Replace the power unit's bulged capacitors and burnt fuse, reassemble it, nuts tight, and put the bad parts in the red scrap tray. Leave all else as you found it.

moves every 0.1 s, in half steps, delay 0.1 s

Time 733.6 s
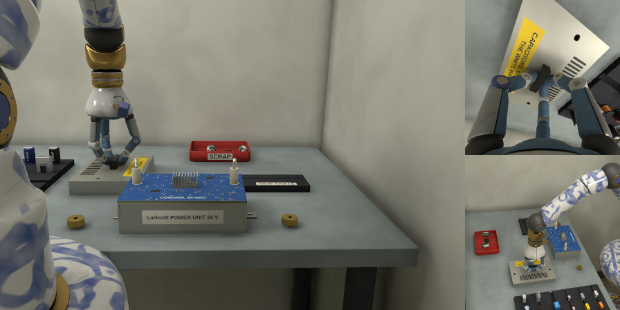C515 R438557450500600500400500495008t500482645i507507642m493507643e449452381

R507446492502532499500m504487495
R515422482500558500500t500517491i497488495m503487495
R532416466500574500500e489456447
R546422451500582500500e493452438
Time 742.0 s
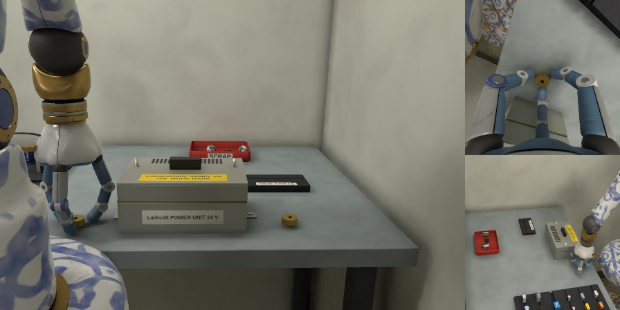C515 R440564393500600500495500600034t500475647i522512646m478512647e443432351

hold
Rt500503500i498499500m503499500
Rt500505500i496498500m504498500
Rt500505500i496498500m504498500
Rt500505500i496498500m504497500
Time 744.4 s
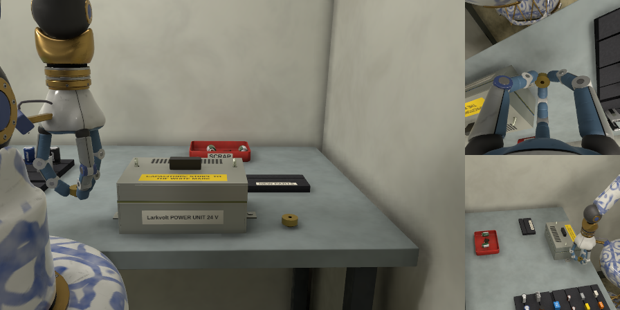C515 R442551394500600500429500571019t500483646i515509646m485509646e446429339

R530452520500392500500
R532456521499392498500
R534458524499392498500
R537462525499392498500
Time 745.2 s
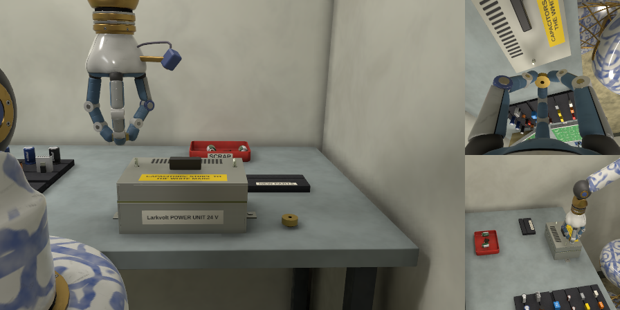C515 R457533404500600500434500425019t500483646i515509646m484509646e449428336

R514510508502458499500
R504504503502486499500
hold
hold
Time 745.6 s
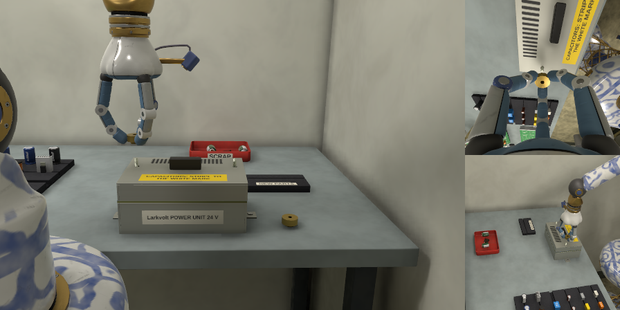C515 R461535407500600500464500407019t500483646i515509646m485509646e450429339

hold
hold
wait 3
R502512499502500499500
R504526500503500498500
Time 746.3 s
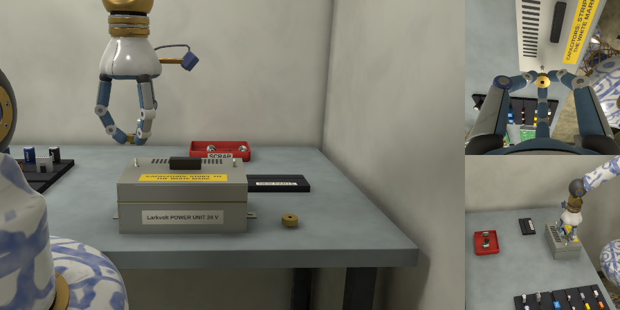C515 R461535407500600500464500407019t500483646i515509646m485509646e450429339

R503526501
R500520500
R500514500
R500512500
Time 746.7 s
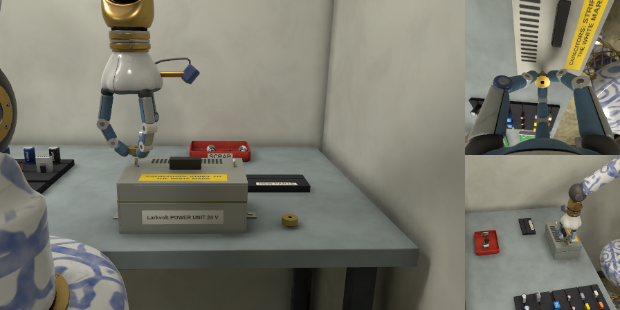C515 R461540407501600502464502407019t500483646i515509646m485509646e451429341

R500512500
R500512500
R502508499
R502504499
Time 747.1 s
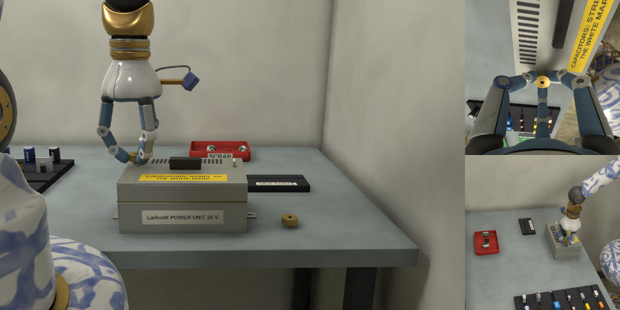C515 R461543407501600502464502407019t500483646i515509646m485509646e451430343

hold
hold
hold
R503498501498522501500
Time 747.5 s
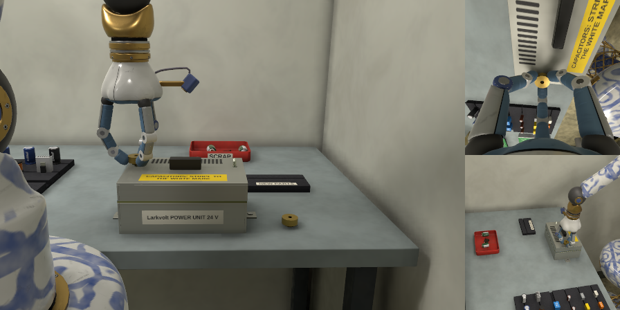C515 R461543407500600502464502407019t500483646i515509646m484509646e451430343

R503498501497548502500
R503498501498578501500
R503498501500604500500
R503498501500614500500
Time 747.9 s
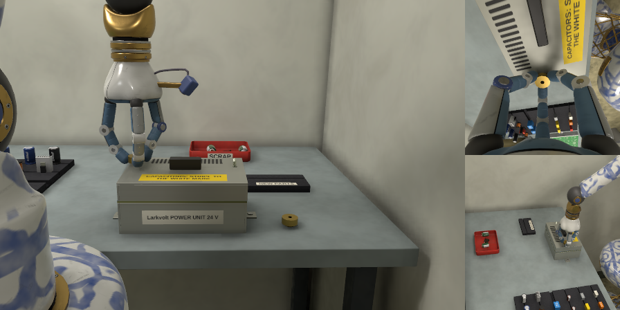C515 R461543407500600500427500431019t500483646i515509646m485509646e451430344

R503498501500616500500i487489492m514487491
R503498501500618500500
R503498501500618500500
R503498501500616500500
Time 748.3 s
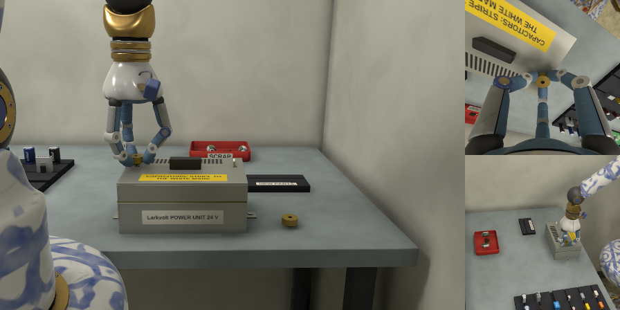C515 R461543407500600500401500512019t500483646i516509646m485510646e450430344

R503498501500616500500
R503498501500616500500e486500503
R502498499500616500500
R502498499502618499500i484491492
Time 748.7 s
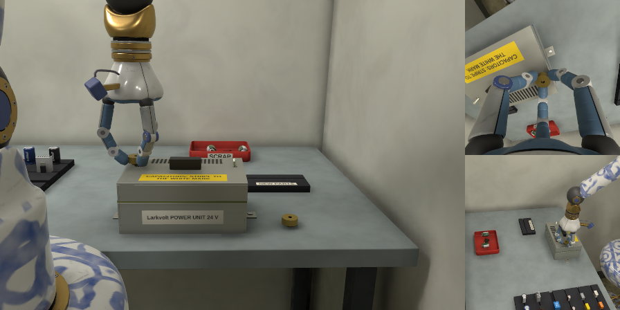C515 R461543407500600500445500583019t500483646i517508646m485509646e448430345

R502498499502616499500
R502498499500616500500
R503498501500616500500
R501498502500614500500
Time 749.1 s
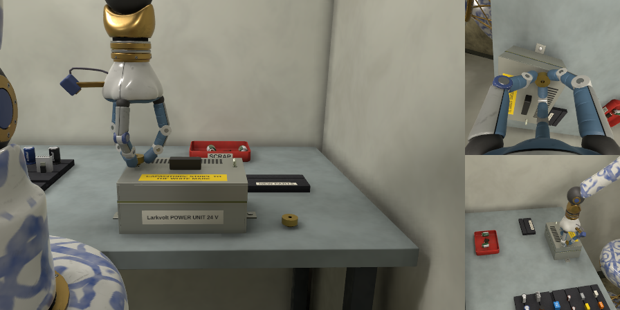C515 R461543407500600500529500596019t500483646i516508646m485509646e446430345

R500498500500614500500
R502498499502616499500
R502498499502616499500
R500498500502616499500
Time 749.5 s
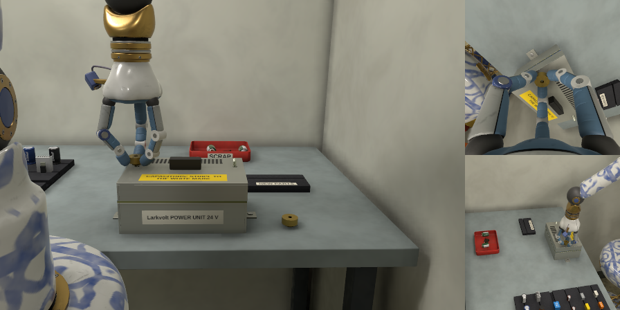C515 R461543407500600500592500539019t500482647i516508646m485508646e445430345

R501498502500614500500
R500498500500614500500i486492492m513488491
R500498500502616499500
R500498500502616499500
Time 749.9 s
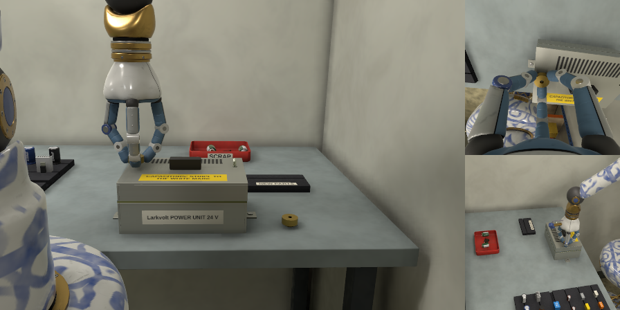C515 R461543407500600500589500455019t500482647i515508646m484508646e443430346

R501498502500614500500
R501498502500614500500
R501498502502608499500
R501498502502568499500
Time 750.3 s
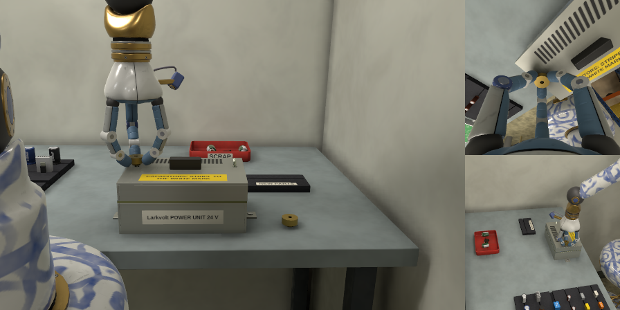C515 R461543407500600500523500403019t500482647i514509646m483508646e441431346

Ri488490492m515489491
hold
hold
R500500500500500500500
Ri489489492
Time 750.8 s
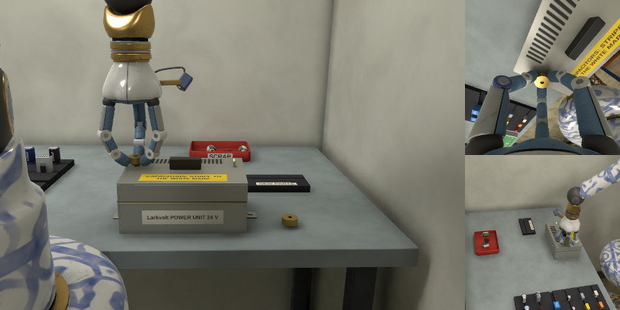C515 R461544407500600500503500400019t500482646i514509646m483508646e440431346

hold
hold
R501498502500496500500t500508496i493493496m509493495
R501498502500484500500t500501499i499499499m502499499
R501498502500446500500t500499500i501500500m499500500
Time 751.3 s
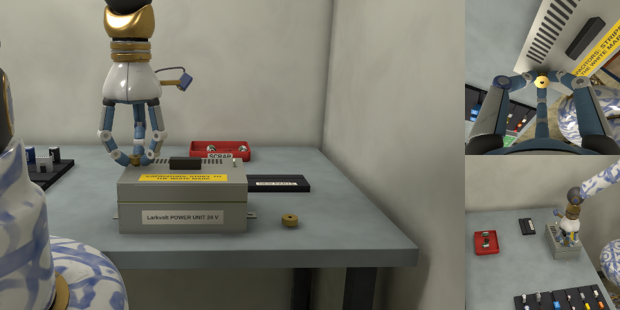C515 R461544407500600500506500400020t500482646i515509646m483508646e440431346

R501498502500406500500t500499500i501500500m499501500
R502498499500388500500t500498500i501500500m499501500
R502498499500386500500t500497500i502501500m499502500
R500500500500386500500t500496500i503502500m498502500
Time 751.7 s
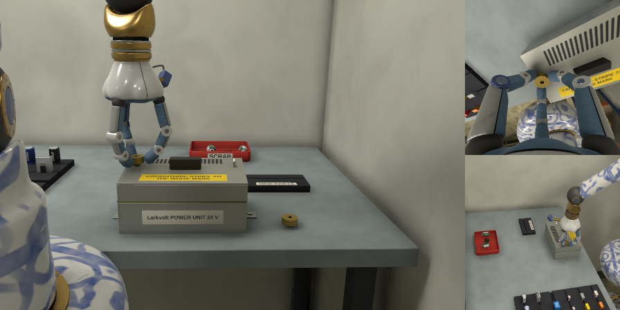C515 R461543407500600500568500427025t500479647i516510646m481509647e442430346

R500500500498384501500t500497500
R500500500497384499500i502501500
R500500500500384500500i502501501m500501500
R500500500500386500500
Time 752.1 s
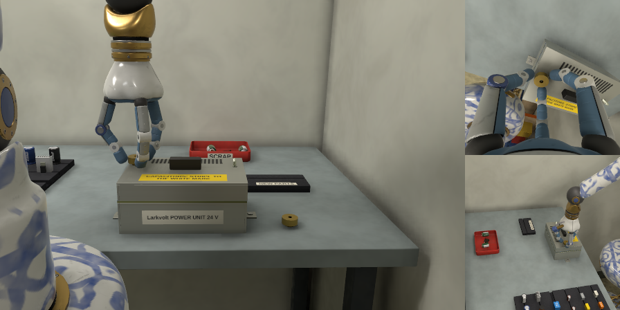C515 R461543407501600500600500506030t500476647i519512646m479511647e444430346

R500500500500386500500i501500500
R500498500498384501500i501500500
R502498499498384501500
R500500500500386500500
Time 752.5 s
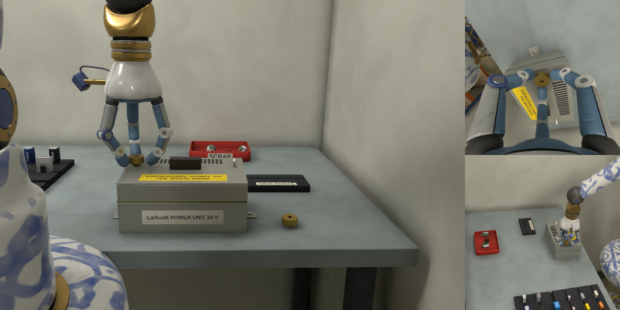C515 R461543407500600500559500581031t500476647i520512647m479511647e446430345

R500500500500386500500
R500500500500384500500
R500500500498384501500
R500500500498386501500
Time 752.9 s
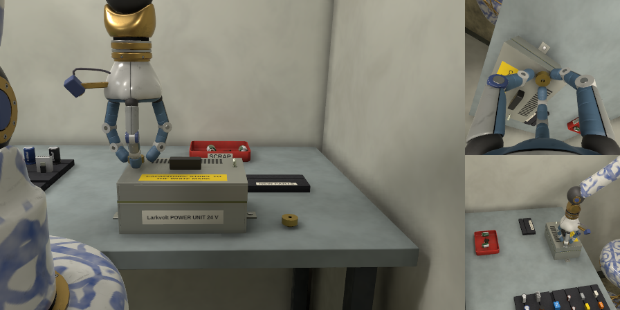C515 R461543407500600500476500597031t500476647i520512647m479511647e448430345

R500500500500386500500
R500498500500384500500
R500498500500384500500
R500500500500386500500
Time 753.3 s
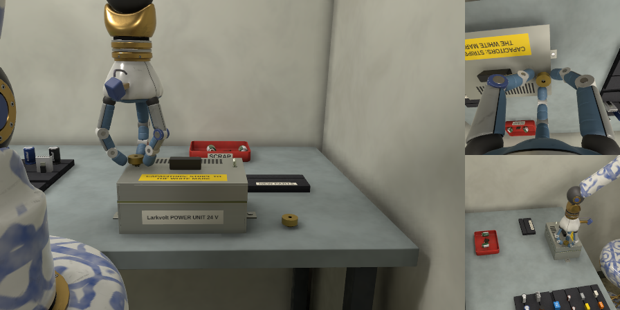C515 R461543407500600500410500544031t500476647i520512647m479511647e449430344

R500500500500386500500
R500500500500384500500
R500500500500384500500
R500500500500384500500
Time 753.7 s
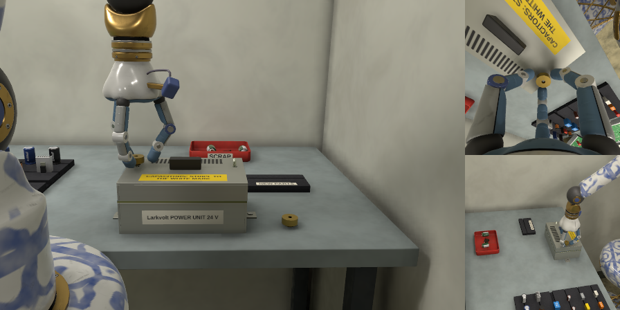C515 R461543407500600500408500460031t500476647i520512647m479511647e451430344

R500498500500394500500
R500498500500434500500
hold
hold
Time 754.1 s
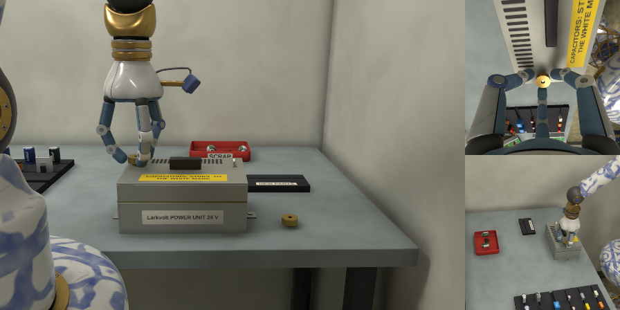C515 R461543407500600500449500414031t500476647i520512647m479511647e452430344

R500500500500500500500
hold
Rt500503500i497499500m503499500
Rt500505500i496497500m505497500
Rt500505500i495497500m505497500
R500500500502504499500t500505500i495497500m505497500
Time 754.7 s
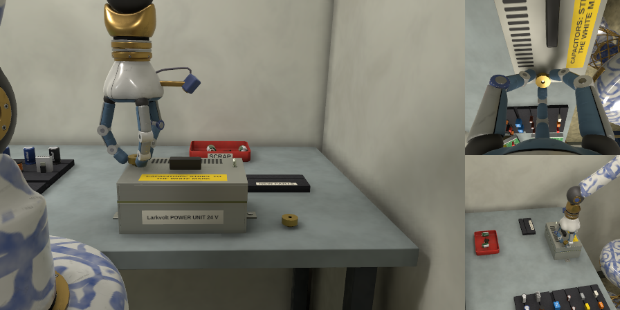C515 R461543407500600500449500414025t500480647i518510647m482510647e452430344

R502500499502512499500t500505500i499500500m501500499
R502500499500552500500t500505500
R500500500500594500500t500503498i494497497m507496496
R499500498500612500500t500507496i487493494m514490494
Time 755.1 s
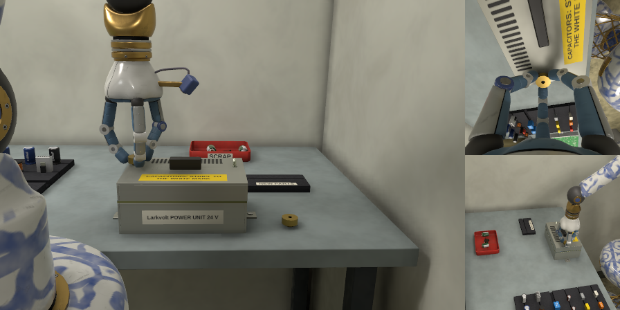C515 R461543407500600500428500431022t500484647i517510647m482511647e452430344

R499500498500614500500t500512493i481490490m519487490
R500500500500614500500i481491490e487500505
R501500502500616500500
R501500502500616500500
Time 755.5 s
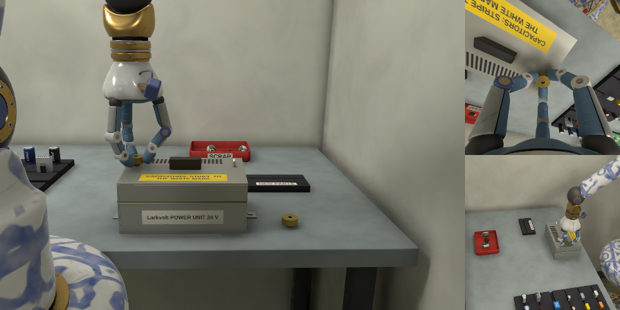C515 R461543407500600500401500510019t500484646i516508647m484510647e450430344

R501500502500616500500i481493490m517488490
R501500502502616499500m517487490
R501500502502616499500
R503500501500614500500
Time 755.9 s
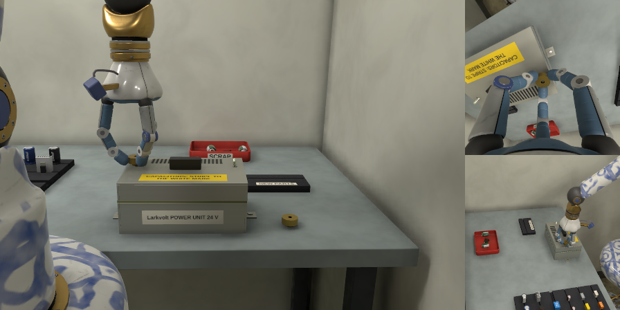C515 R461543407501600500445500583019t500483646i516508647m485510647e448430345

R503500501501614502500
R503500501502616499500
R503500501502616499500
R503500501500616500500
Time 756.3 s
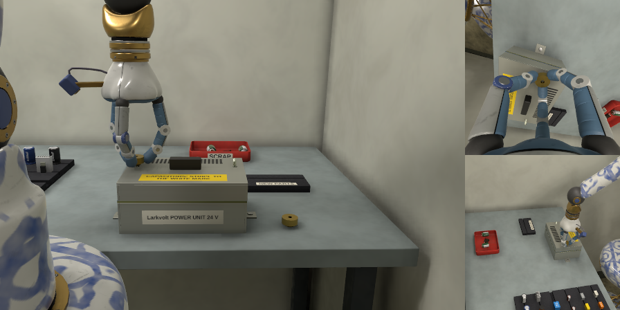C515 R461543407500600500528500596019t500483646i516508647m485509647e447430345

R503498501500616500500
R503500501500614500500i481494491m516488491
R503500501502614499500
R502498499502616499500
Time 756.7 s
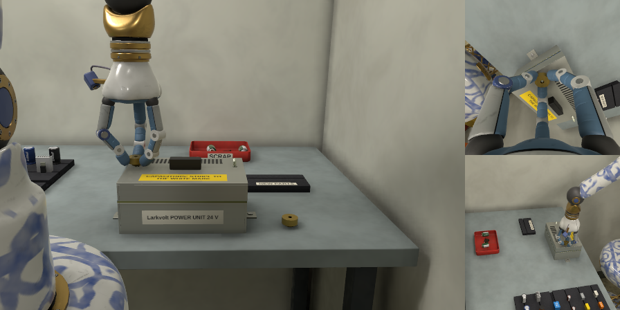C515 R461543407500600500592500540019t500482646i516508646m484508647e446430346

R503500498502616499500
R503500498500616500500
R502500499500616500500
R502500499502616499500
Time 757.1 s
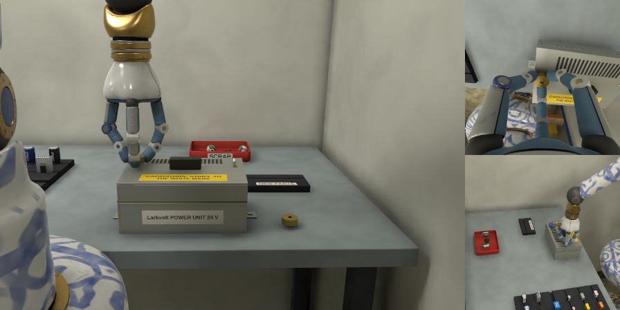C515 R461543407500600500589500455019t500482646i515508646m483508647e444430346

R501500497502614499500
R500500500500614500500t500514494i484494492m519490490
R500500500500608500500
R500500500502568499500
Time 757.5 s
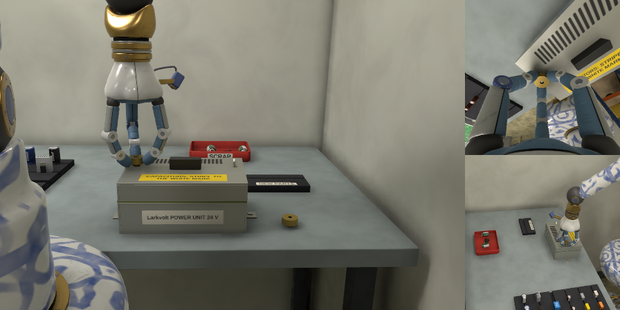C515 R461543407500600500524500403019t500483646i515509646m483508647e442430346

hold
hold
hold
R500500500500496500500t500507497i491496496m510494495
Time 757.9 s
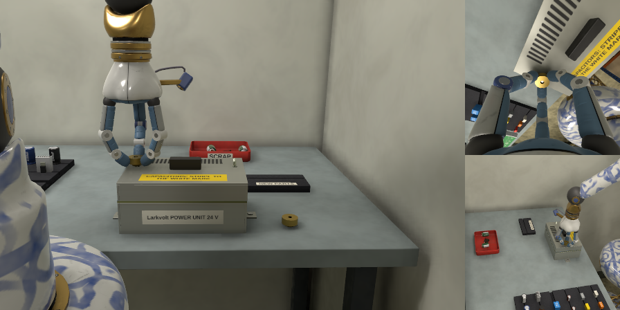C515 R461543407500600500504500400019t500483646i515509647m483508647e441430346

R500500500500486500500t500499500i499500500m501500500
R500498500500448500500i501500500m499500500
R500496500500406500500t500498500i501501500m499501500
R500496500500388500500t500498500i502501500m499502500
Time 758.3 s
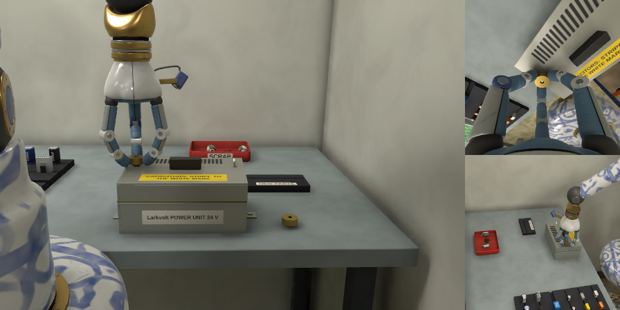C515 R461543407500600500532500405023t500481647i516510647m481509648e442430346

R499498498499386498500i503501500m499502500
R500498500499384498500t500496500i505502500m497503499
R500498500498384501500m498502499
R502500499498384501500
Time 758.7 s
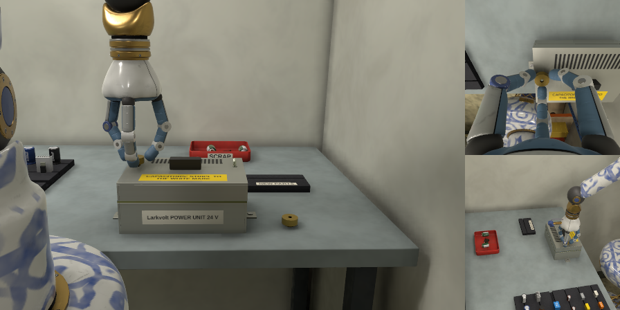C515 R461543407501600500593499464029t500478647i519511647m479511647e444430345

R500500500500384500500
R500500500500386500500
R502500499498386501500
R500500500498384501500m501500500
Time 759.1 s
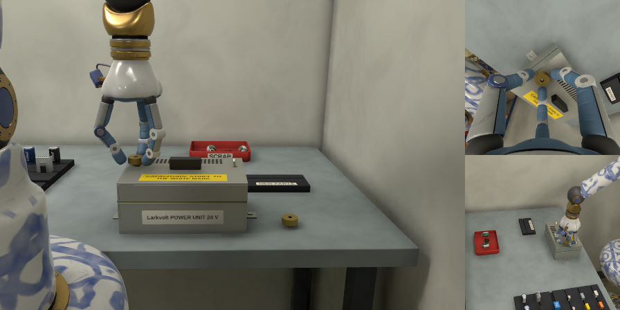C515 R461543407500600500588500548032t500476647i521512647m479512647e446430345

R500498500500384500500
R500498500500386500500
R500500500500386500500
R500500500500384500500
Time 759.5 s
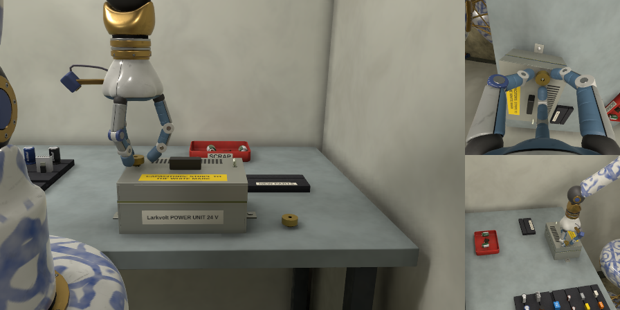C515 R461542407500600500519500598032t500476647i521512647m479512647e447430344

R500500500500384500500
R500500500497384499500
R500500500497384499500e499502503
R500500500500384500500
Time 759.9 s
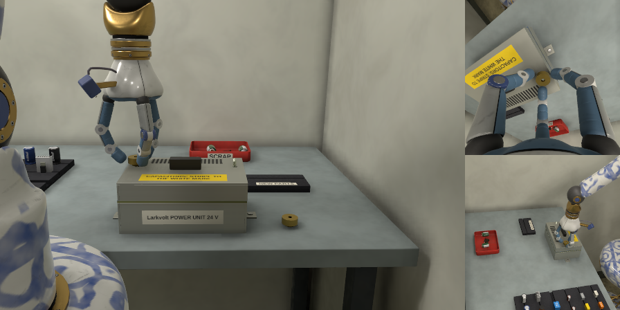C515 R461543407500600500436500577032t500476647i521512647m479512647e449430344

R500500500500386500500
R502500499500386500500
R500500500500384500500
R500500500500384500500
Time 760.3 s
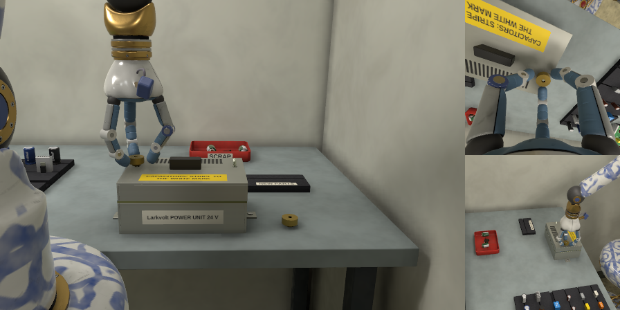C515 R461543407500600500400500501032t500476647i521512647m479512647e450430344

R500500500500384500500
R500502500500384500500
R500504500500394500500
R500502500500434500500
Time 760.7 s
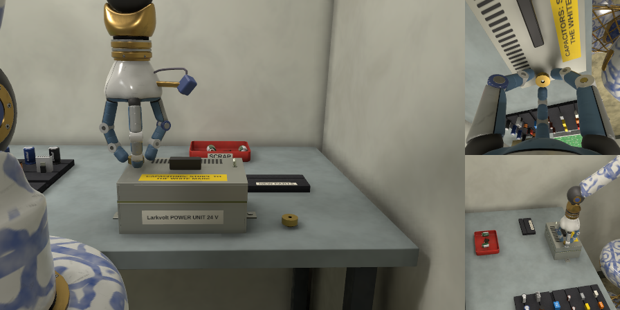C515 R461543407500600500435500424032t500476647i521512647m479512647e451430344

R500500500500476500500
hold
hold
Rt500504500i496498500m503498500
R500500500500502500500t500506500i495497500m505497500
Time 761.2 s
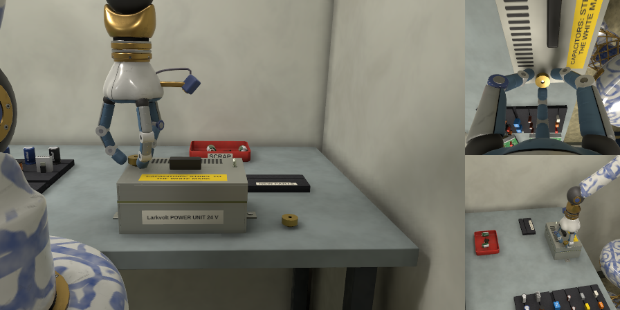C515 R461543407500600500451500413032t500476647i521512647m479512647e452430344

R500500500500504500500t500506500i495497500m505497500
R500500500500512500500t500506500i494497500m505497500
R500498500500552500500t500501499i494497499m501499499
R500500500500594500500t500504498i495497497m505496497
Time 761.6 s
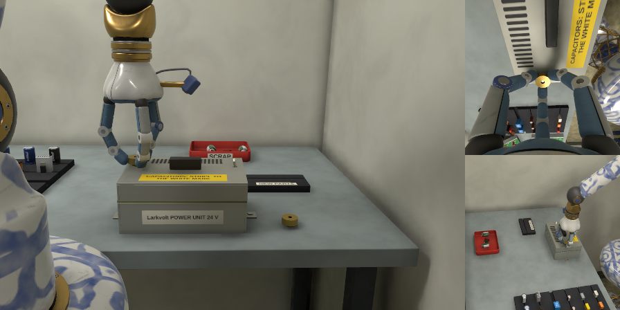C515 R461543407500600500447500415022t500482647i517509648m483510648e451430344

R500500500502612499500t500509496i489495494m512492494
R500500500502616499500t500513494i483493490m517489490
R501500502500616500500t500513494i481492490m517488490
R501498502500616500500
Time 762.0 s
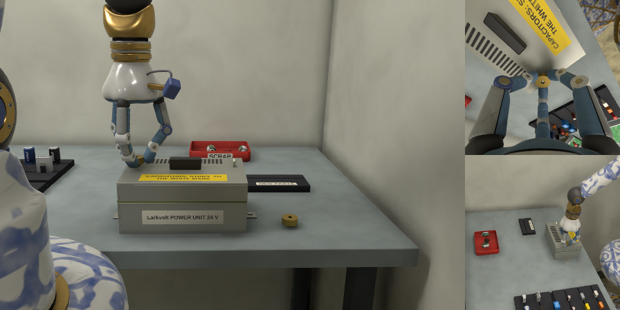C515 R461543407500600501403500477019t500483646i516507647m485510647e450430344

R501498502500616500500i481493490
R501498502501616502500
R501498502501616502500i481494490
R501498502500616500500
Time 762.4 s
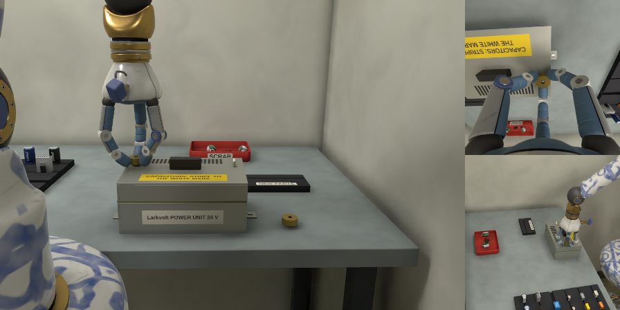C515 R461543407500600500420500560019t500484646i516507647m485510647e449430344

R502498503500616500500
R502498503502616499500
R502498503502616499500
R504498503500616500500
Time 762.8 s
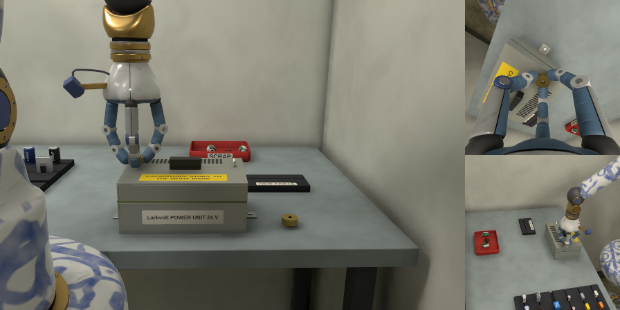C515 R461544407500600500495500600019t500483646i516507647m485510647e448430345

R504498503500618500500i481495490m516488490e486500503
R503498501502618499500
R503498501502616499500
R504498500502616499500
